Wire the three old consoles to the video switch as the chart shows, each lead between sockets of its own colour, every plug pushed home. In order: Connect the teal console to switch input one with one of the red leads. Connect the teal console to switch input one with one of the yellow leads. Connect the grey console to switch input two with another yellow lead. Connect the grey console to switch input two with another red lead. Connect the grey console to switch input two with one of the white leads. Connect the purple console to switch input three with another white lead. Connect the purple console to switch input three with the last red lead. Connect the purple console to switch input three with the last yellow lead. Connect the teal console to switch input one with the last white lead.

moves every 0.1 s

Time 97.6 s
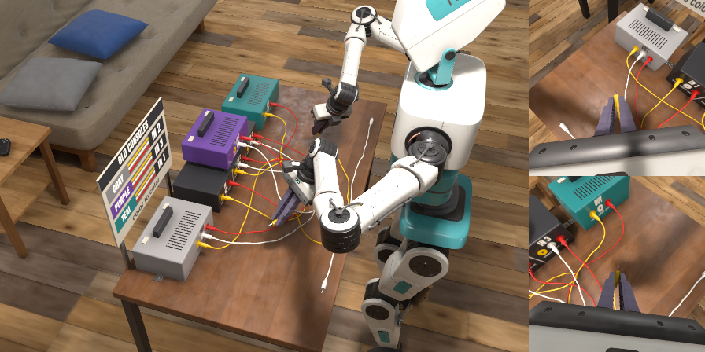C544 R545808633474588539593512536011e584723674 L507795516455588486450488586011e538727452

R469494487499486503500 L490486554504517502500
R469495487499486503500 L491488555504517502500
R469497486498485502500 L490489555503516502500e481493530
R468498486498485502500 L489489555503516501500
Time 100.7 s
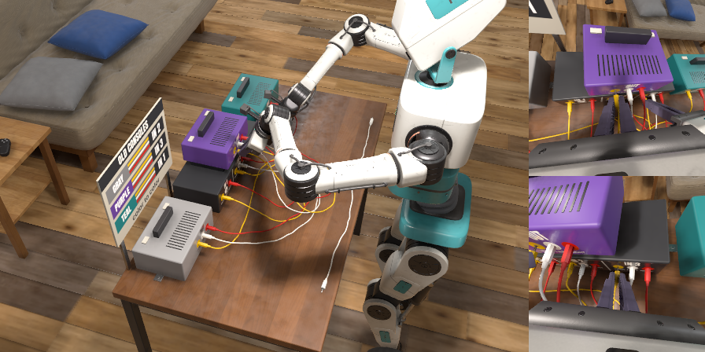C544 R491817621445583495530526592011e578728668 L481793590459583537531474592011e521729492

R486497506 L486497503
R484497506 L484496504
R486497506 L486496503
R489497505 L488497503
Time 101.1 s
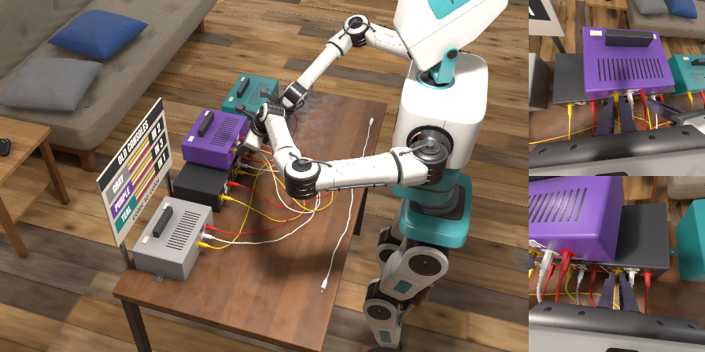C544 R488817622446584495530526592011e577728667 L478793591461585536530474592011e521729494

R496498502 L496498501
R500500500 L501500500
R501500500500500502500 L502500499
hold
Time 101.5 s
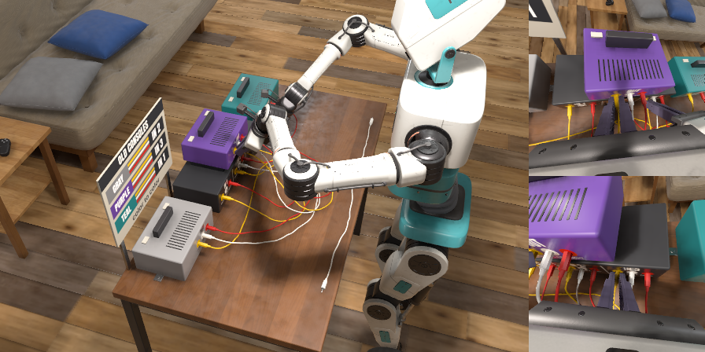C544 R488817622444583495530526592011e578728668 L478793591459583537531474592011e521730493

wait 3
R501500500
R502500500
hold
hold
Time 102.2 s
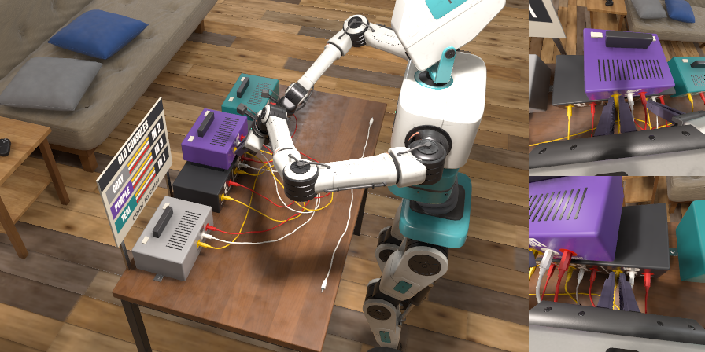C544 R488817622444583495530526592011e578728668 L478793591459583537531474592011e521730493

R502500500500500499511 L502499499500500499511
hold
hold
hold
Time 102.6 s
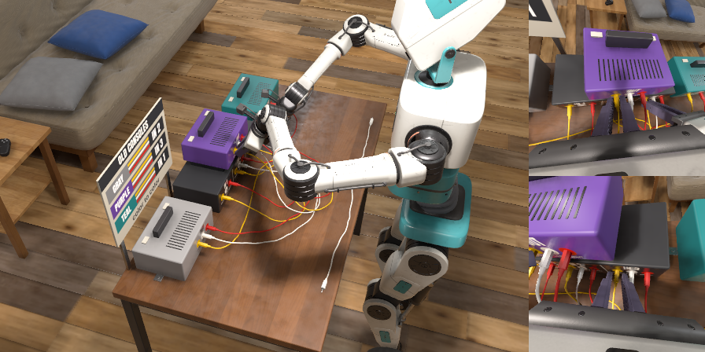C544 R489817622445583495530526592022e578728668 L478793591459583538531474591022e521730492

hold
hold
R504496500 L503497497
R512489500 L509491493
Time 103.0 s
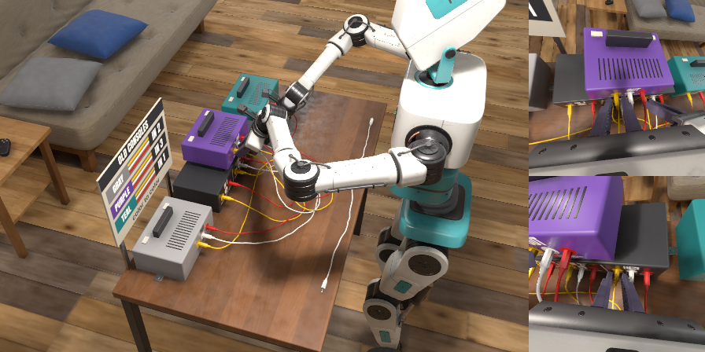C544 R489816622445583495530526592022e579727669 L479793590459583537530474592022e521729492

R521485504501503500500 L514488485500497500500
R529485509501508499500 L518489476499493500500
R536486515501513498500 L521493467498489499500
R543488521501516497500e518488515 L523498458497485498500
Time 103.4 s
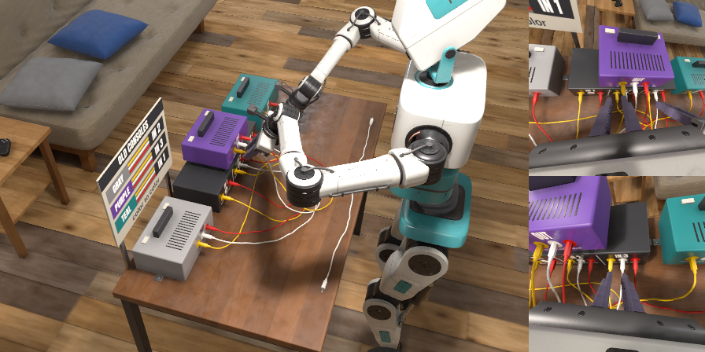C544 R499810624445584500538525589022e585723675 L485788582457583534524474594022e523727484

R547491525501518496500 L524503452496482498500e507497476
R549495528501519496500e521494516 L524506449496481498500e507497477
R548496529502519496500 L523508449497481498500e509499476
R549500529502519496500 L523512448496482497500e510503476
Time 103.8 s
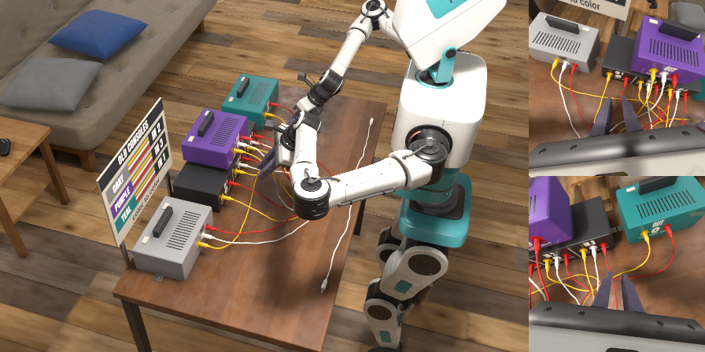C544 R523807637452586517564521574022e595720682 L497790559451586516494478597022e526726473

R547500529502518496500 L523512448496482497500e510501480
R548502529501518496500 L523514449496481498500
R549503529501519496500 L523514449496481498500
R549503528502519496500 L523515449496481497500
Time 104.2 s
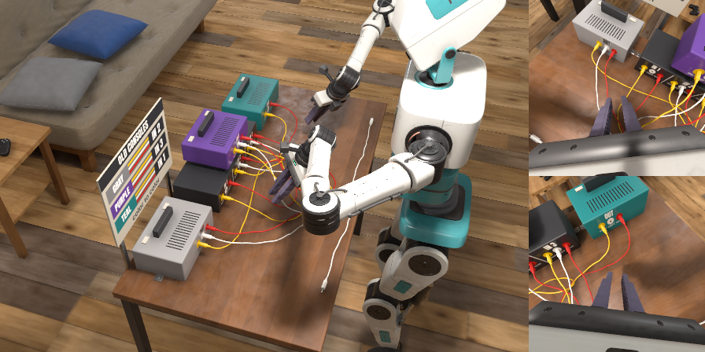C544 R544807649463588530583517554022e606721688 L506795536452588499467483593022e531728463

R549504528502519496500 L524516449496481498500
R549506527502519496500 L524517450496481498500
R549507526502519495500 L524517451497481498500
R549507525502518496500 L522518452497481498500
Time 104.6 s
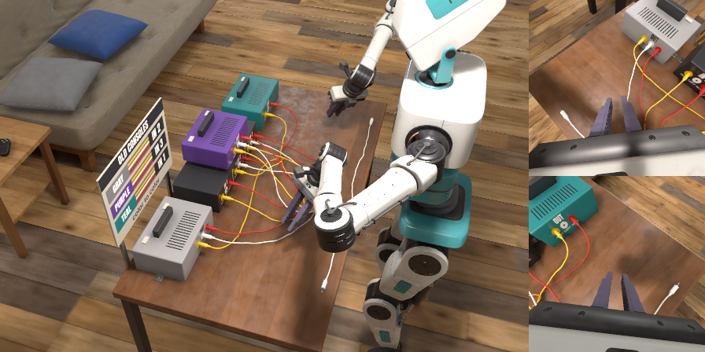C544 R565809660477588541595511529022e618723692 L516802514457588482442488581022e539731453

R549508524501518496500e532505506 L521519454496481498500
R546509524501519496500e530504504 L521519456496481497500
R543510521502519496500e523504502 L522519459497481497500
R541511516502518496500e520505501 L524519463497481498500
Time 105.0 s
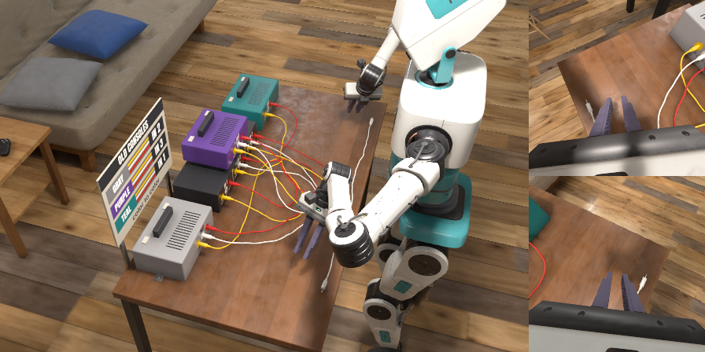C544 R586813670494589546600506501022e632725694 L526811494468589466421494561022e547733444

R537510509502518496500e515510501 L526516470496482499500
R534510502502518497500e506511500 L528513479496482498500
R527508498501516497500e499505500 L525509486497484498500
R518504497501512497500 L519505491498488499500
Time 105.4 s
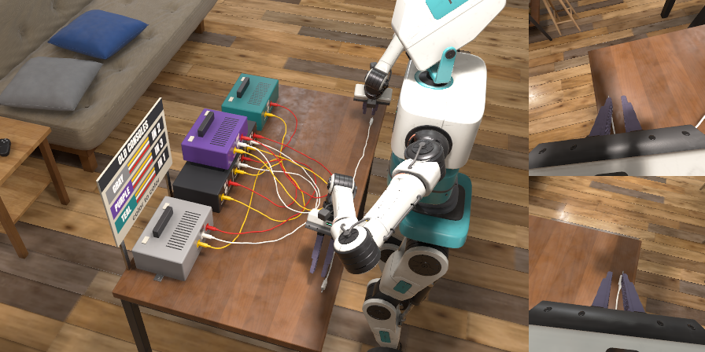C544 R600817672511587547597501476022e636729694 L537816484480587455408498538022e549735443

R511502497501508498500 L513502495499492499500
hold
hold
hold
hold
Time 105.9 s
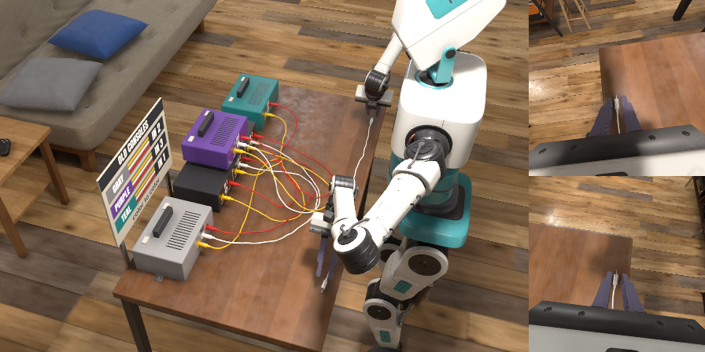C544 R603817671516587547595500469022e635729694 L540817483484587453405499531022e549736443

R500500500
hold
R499500500
hold
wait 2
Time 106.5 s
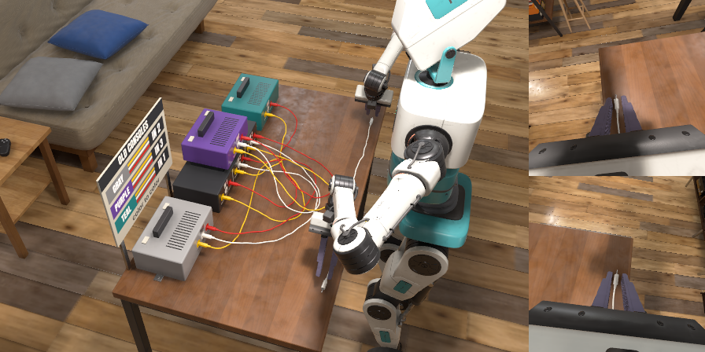C544 R603817671516587547595500469022e634729694 L540817483484587453405499531022e549736443

R500507500 L501508500500501500500
R500515500 L502516500499502499500
R501520500 L502520501499503499500
R500520500 L501520501500503500500
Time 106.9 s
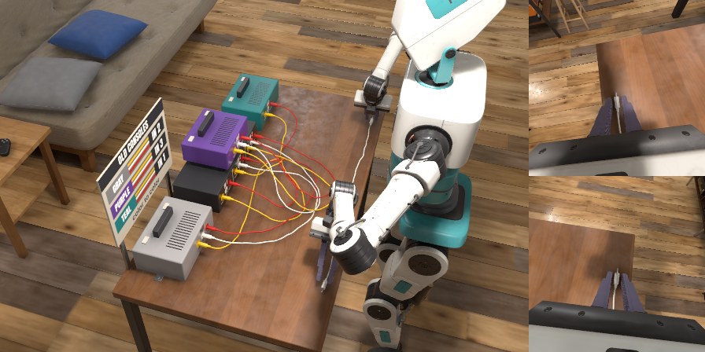C544 R603823671516587547595500469022e632731694 L541823483483586452406501534022e548739445

R500516500 L501516500
R500510499 L501510500
L500504500
R500501500 L500501500
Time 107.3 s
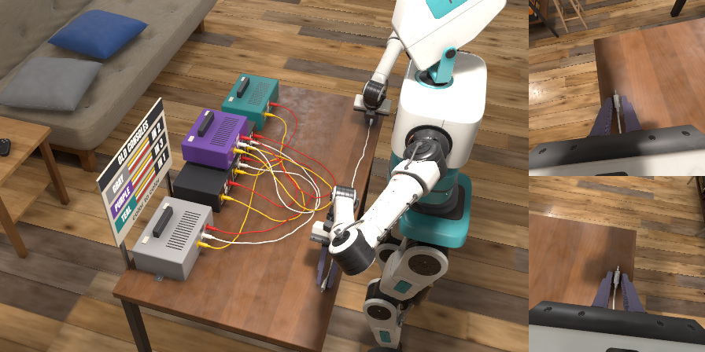C544 R603827671516587547595500469021e630733694 L541827483482586453406500535022e547740446

R500501500500500500478 L500501500500501500478
hold
hold
hold
